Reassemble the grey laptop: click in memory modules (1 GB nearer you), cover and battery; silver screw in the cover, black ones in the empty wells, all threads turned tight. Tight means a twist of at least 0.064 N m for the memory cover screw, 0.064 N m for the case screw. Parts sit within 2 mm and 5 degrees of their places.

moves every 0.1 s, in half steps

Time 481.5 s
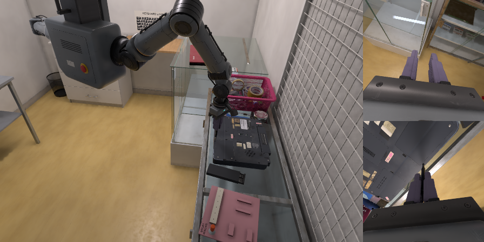C537 R547675466500600500422500438009e506545444 L407652649574567503504500400026e288600614

R500504500500612500500
R500504500500610500500
R500504500500610500500
R500504500500612500500
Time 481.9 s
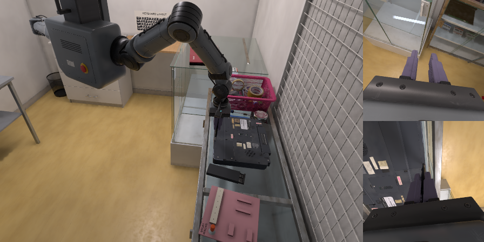C537 R547675466500600500400500506009e505548439 L407652649574567503504500400026e288600614

R500504500500612500500
R500504498500612500500
R500504498500610500500
R500504498500612500500
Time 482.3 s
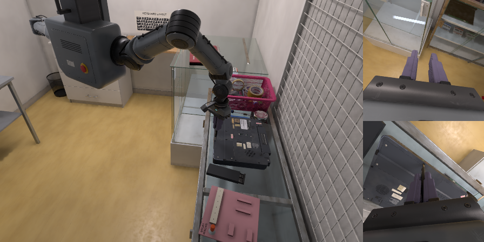C537 R548675466500600500446500584009e503553435 L407652649574567503504500400026e288600614

R500504498500612500500
R500504500500612502500
R498504500500604502500
R498504499500566500500
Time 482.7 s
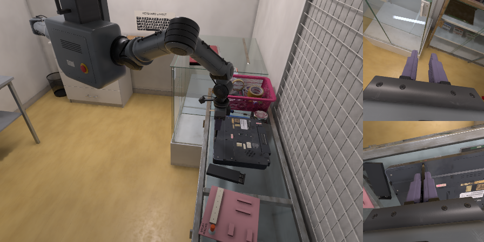C537 R548675466500600500519500598009e502557431 L407652649574567503504500400026e288600614

hold
R498504500500506500500
hold
hold
R500500500
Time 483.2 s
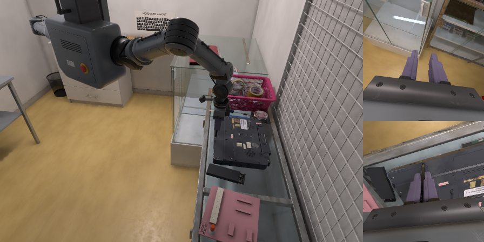C537 R548675466500600500524500597009e502557430 L407652649574567503505500400026e288600614

R500496500500498500500
R500496500500464500500
R500496500500420500500
R500498502500398500500
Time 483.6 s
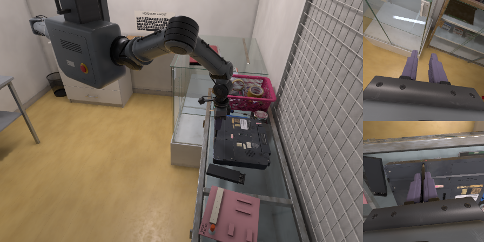C537 R548675466500600500493500600009e502555431 L407652649574567503505500400026e288600614

R500500502500392500500
R500500502500392500500
R498500500500396500500
R498504500500430500500
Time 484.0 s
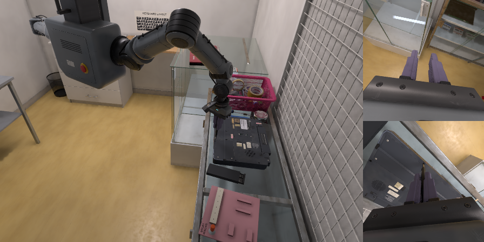C537 R548674466500600500429500571009e503552435 L407652649574567503505500400026e288600614

R498508500
R498508500500522500500
R500504498500560500500
R500506498500580500500
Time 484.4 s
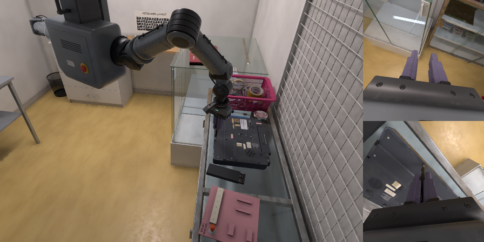C537 R548675466500600500429500571009e503553435 L407652649574567503504500400026e288600614

R498506499500584500500
R498506500500584500500
R498506500500584500500
R498506499500586500500
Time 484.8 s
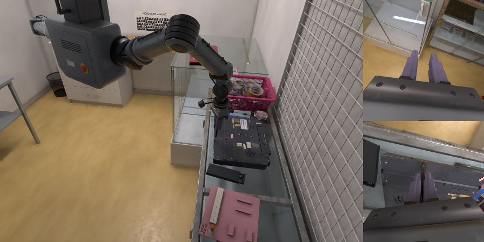C537 R548675466500600500484500599009e503556432 L407652649574567503504500400026e288600614

R498506499500584500500
R498506499500556502500
R498506500500524502500
hold
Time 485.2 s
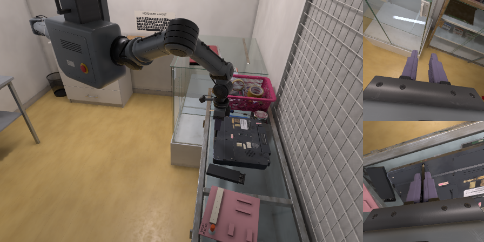C537 R548675466500600500523500597009e502558430 L407652649574567503505500400026e288600614

hold
R498500500
R500494500500494500500
R502492500500456500500
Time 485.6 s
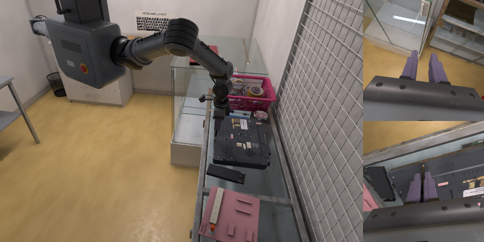C537 R548674466500600500517500599009e502557430 L407652649574567503505500400026e288600614

R502494500500414500500
R500498502500396500500
R499498502500392500500e506476523
R499498502500392500500
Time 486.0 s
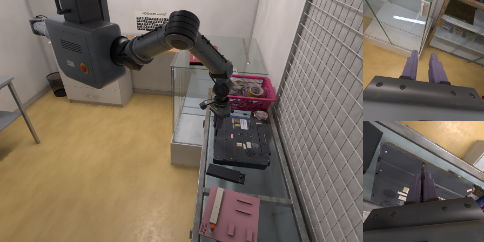C537 R548674466500600500442500582009e503553434 L407652649574567503505500400026e288601614

R500498500500392500500
R500498500500392500500
R498496500500392500500
R498496500500392500500
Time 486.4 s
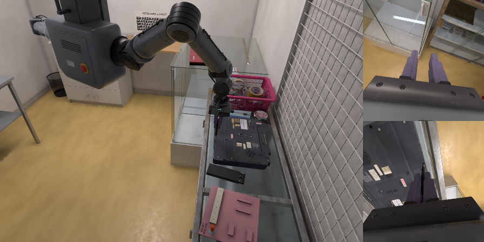C537 R547673466500600500401500512009e504548438 L407652649574567503505500400026e288601614

R500498500500392500500
R500498500500392500500
R500498500500392500500
R500498498500392500500
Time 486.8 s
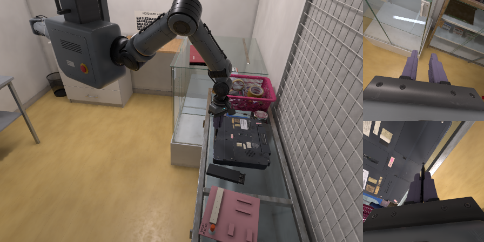C537 R547673466500600500424500434009e505544444 L407652649574567503505500400026e288601614

R500498498500392500500e506478532
R498498499500392500500
R498498499500392500500
R500496498502392500500
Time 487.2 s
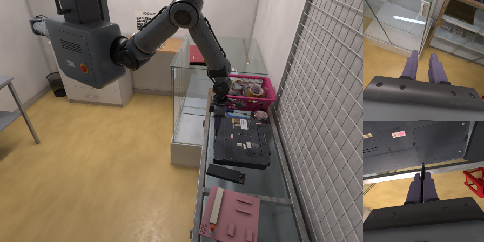C537 R547672466500600500498500400009e506540450 L407652649574567503505500400026e288601614

R500494498500398500500
R495474489500434500500
R491456480500470500500
R484460467500480500500
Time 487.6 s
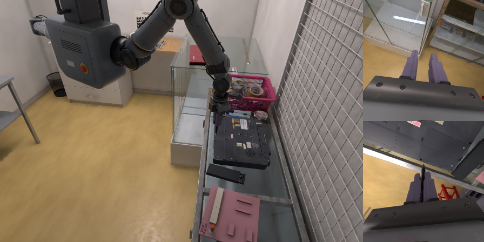C537 R546666462501600500540500409009e502534454 L407652649574567503504500400026e288600614

R477472456500474502500
R473478449500470500500
R475482448500470500500
R484490469500482500500
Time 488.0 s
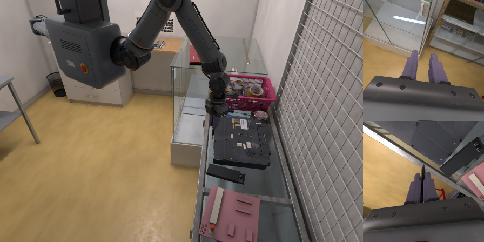C537 R541662453500600500558500418009e495529454 L407652649574567503504500400026e288600614

R496496491500494500500
hold
R500500500
hold
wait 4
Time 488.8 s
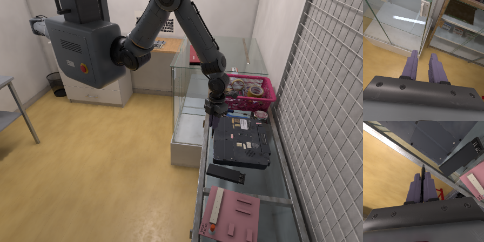C537 R540661451500600500560500420009e494529454 L407652649574567503505500400026e288601614

B500500498
B499499492
R500500500 B497498484
B495498475
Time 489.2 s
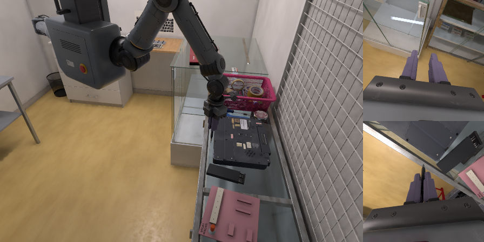C537 R538661446500600500557500418009e493529451 L412652648575567501501500400026e291600616

B494497467
B494496459
R500500500 B493495452
B491495445
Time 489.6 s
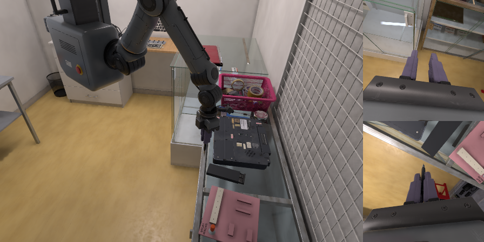C537 R529661427500600500547500412009e484529436 L427652642574567492490500401026e304601625

B489494439
B489494434
B488494430
B488494426
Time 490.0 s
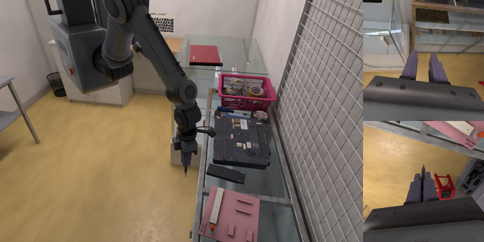C537 R504661392500600500526500403009e466529414 L455652625570567475467500406026e328601635

B487493423
B487493421
B487493421
B487493421
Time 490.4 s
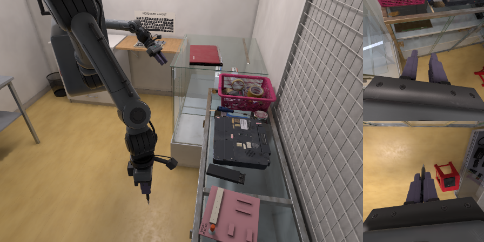C537 R471661363500600500501500400009e439529394 L480652601562567459445500417026e358601642

B486493421
B487493423
B488493425
B488493429
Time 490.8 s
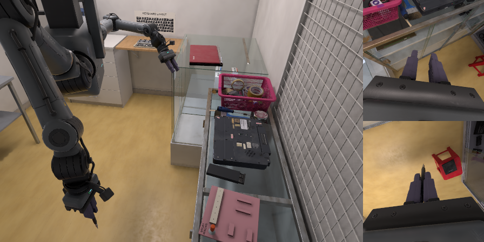C537 R437661345500600500480500402009e408529381 L495652575552567447429500430026e389601640

B489494434
B490495439
B491495445
B492495451
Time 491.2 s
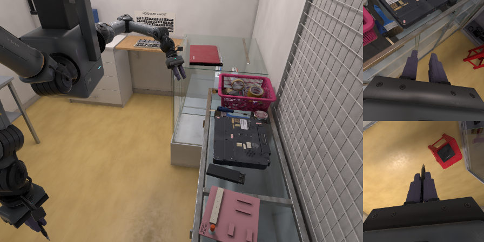C537 R403661335500600500462500408009e382529376 L505652550541567438416500445026e413601634

B493496458
B494497466
B496497475
B497498482
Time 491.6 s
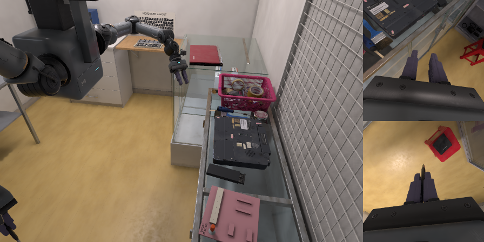C537 R382661332500600500451500413009e367529375 L508652534534567434411500455026e426601628

B498499490
hold
hold
hold
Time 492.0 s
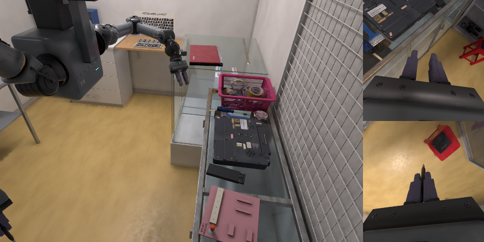C537 R380661332500600500450500413009e364529375 L508652532533567433410500456026e428601627

hold
hold
R537500518501484496500 L495504456494510499500
R575500535502470491500e489504498 L493506411489518498500
R586500539502466489500e463518493 L493506395487522499500
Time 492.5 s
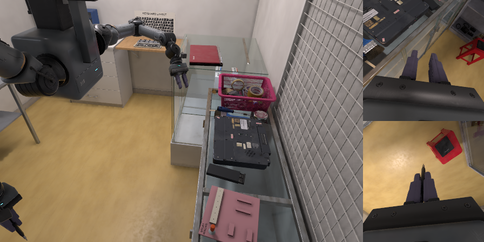C537 R388662336503600501461502408009e364529375 L507653523528564428407499462026e434604625

R584500539502466489500e446532482 L492508399487522499500
R584502541502464489500e448544472 L490508400488522501500
R586500539502464489500e454554464 L490506400487522499500
R584500541503466489500e476552461 L490506400487522499500
